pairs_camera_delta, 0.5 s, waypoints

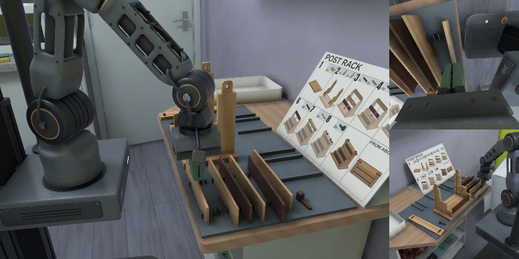R 5 94 676, 3 90 42, -97 13 -19, 2. Base. Camera 457, -2 -91 -42

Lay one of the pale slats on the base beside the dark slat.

position x=+1 y=+7 z=+2 rotation rx=+0.1 ry=+0.0 rz=+0.1 grip=+20 | base forward=+0 left=+0 turn_left=+0.0
